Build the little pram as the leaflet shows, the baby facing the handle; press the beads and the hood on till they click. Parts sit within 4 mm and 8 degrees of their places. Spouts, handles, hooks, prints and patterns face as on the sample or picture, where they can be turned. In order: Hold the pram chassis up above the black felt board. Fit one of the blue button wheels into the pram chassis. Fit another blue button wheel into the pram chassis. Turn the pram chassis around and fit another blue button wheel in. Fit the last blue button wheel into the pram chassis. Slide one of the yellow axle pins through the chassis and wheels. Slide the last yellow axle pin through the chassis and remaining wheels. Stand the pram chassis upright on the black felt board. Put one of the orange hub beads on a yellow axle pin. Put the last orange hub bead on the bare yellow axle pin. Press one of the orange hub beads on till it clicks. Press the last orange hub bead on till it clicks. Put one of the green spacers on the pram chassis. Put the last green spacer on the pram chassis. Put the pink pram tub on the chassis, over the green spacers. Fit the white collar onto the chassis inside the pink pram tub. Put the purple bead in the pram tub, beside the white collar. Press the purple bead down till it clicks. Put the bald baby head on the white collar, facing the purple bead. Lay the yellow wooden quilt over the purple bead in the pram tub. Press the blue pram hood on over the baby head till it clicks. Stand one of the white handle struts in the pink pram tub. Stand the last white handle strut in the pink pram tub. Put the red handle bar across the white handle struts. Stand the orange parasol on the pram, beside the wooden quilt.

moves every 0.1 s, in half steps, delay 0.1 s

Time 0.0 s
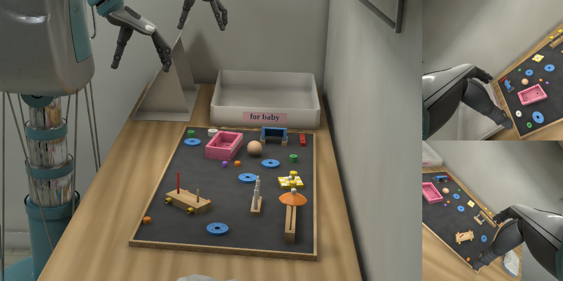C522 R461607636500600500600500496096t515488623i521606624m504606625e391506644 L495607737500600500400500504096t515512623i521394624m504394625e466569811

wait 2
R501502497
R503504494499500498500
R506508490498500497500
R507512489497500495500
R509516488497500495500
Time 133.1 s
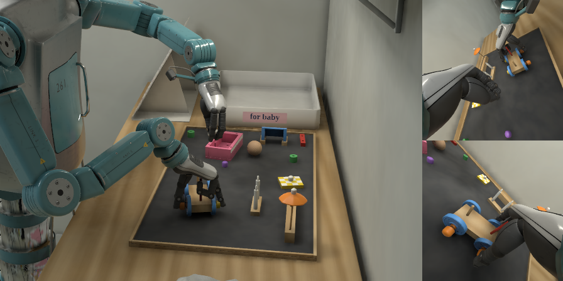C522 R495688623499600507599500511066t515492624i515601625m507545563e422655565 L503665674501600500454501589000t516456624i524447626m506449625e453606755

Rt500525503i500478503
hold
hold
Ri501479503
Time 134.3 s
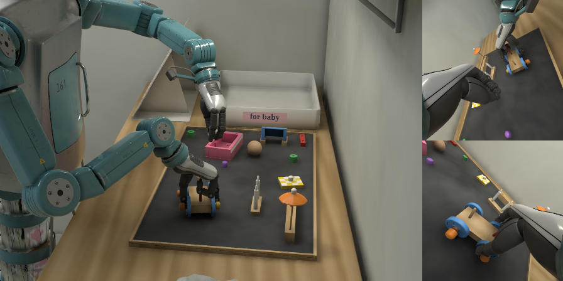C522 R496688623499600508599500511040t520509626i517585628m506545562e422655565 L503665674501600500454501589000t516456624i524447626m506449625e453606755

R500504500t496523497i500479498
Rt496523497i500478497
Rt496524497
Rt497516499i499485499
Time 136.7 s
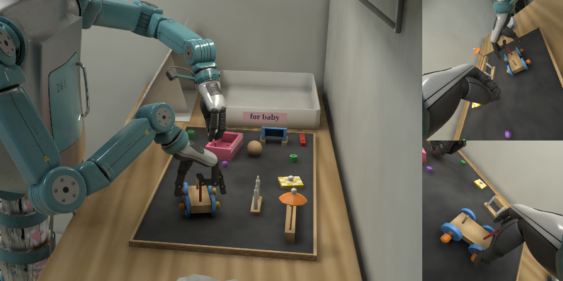C522 R496679622499600507599500511065t515492624i515602625m506544574e425653564 L503665674501600500454501589000t516456624i524447626m506449625e453606755

hold
hold
Lt500497499i500500499
Lt499505501i501491502m500506495
Lt500519504i500476504m499513480
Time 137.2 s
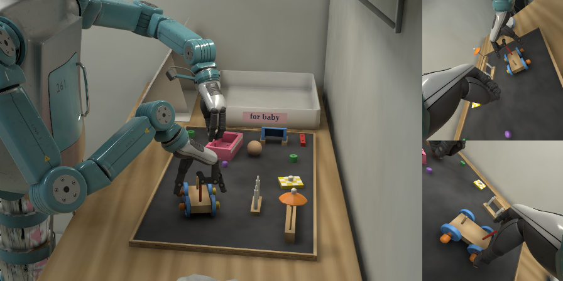C522 R496679622499600507599500511066t515492624i515602625m506544574e425653564 L503665674501600500454501589000t516456624i524447625m506449625e453606755

Lt498536502i495460501m499512463
Lt498541499i492461497m500503458
Lt501532497i493473495m501494470
Lt501524495i495486496
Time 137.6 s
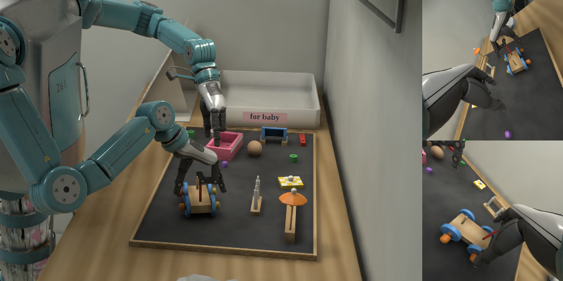C522 R496679622499600507599500511066t515492624i515602625m506544574e425653564 L503665674501600500454501589048t514495627i519404627m505460582e453606755

Lm501498496
Lt500507498
hold
Li500499500
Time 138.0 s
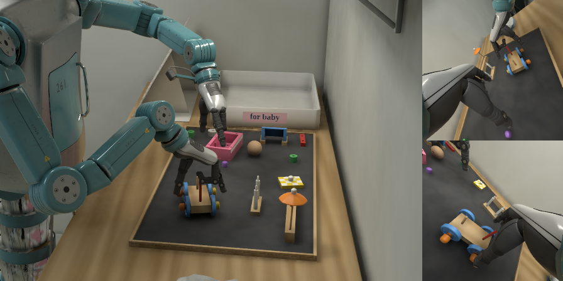C522 R496679622499600507599500511066t515492624i515602625m506544574e425653564 L503665674501600500454501589072t515512623i516395624m506457574e453606755

Lt500496501i500504501
R500492500 L498502496500498500500t500498501i500502501
R500482500t500501500 L497502490500492500500i500501500
R499472486500492500500t500507500i500495500 L494504482500482500500
R495470466498478498500t500512500i500489500 L491508475498472500500
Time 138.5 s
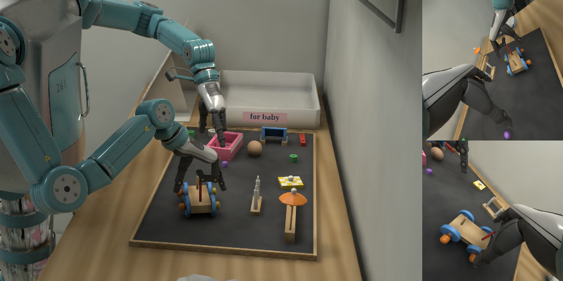C522 R496676622499600507599500512065t515493624i515601625m506544574e426652563 L502665673501600500450501587069t515510624i516397624m506457574e453607754

R493472448496470496500t500512500i500489500 L489510467498466500500
R494478442498466498500t500511500i500489500 L489508465498464500500
R492484442498464498500t500506500i500495500 L489508467498462500500
R492484442498464498500t501515500i501485500m500500497 L489508467498462502500e513528473
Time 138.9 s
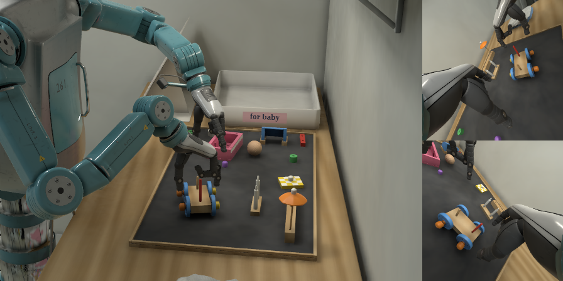C522 R494671611499600504594499534043t515507624i515587626m506544574e425648549 L500667666500600499430501572069t515510624i516396624m506457574e455613750

R492484440496464498500t500501500i500499500m500500499 L491508467498464500500e517530468
R494484440496464498500t500511499i500489499m500500499 L491508465498464500500e517534464
R494486442498464500500t499495500i499505500m500500502 L489510467498462502500
R492486442498466500500 L489508467498462500500
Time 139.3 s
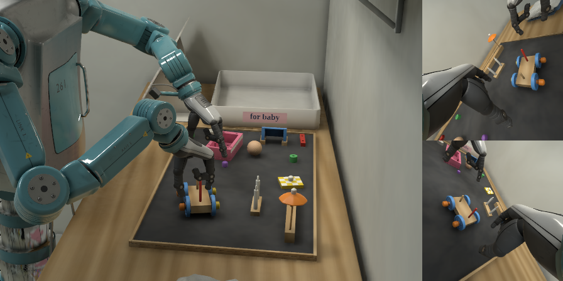C522 R493667598500600501581499558029t516516624i516577625m506544573e423640535 L498669659500600497413502550069t515510624i516396624m506457574e459620743

R493488452498472500500t500493500 L489508465498464500500
R497492466498478500500 L489508465496464502500
R498496482498488500500 L489510467498464502500
L489510467498464502500
